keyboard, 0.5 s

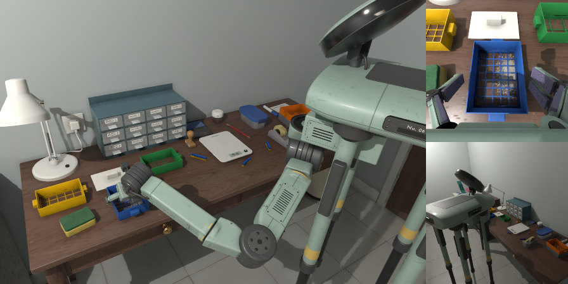R -271 722 792, -33 77 55, 86 0 52, 120. Base. Camera 770, 2 53 85, 100 -3 0

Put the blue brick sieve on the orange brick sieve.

> f16
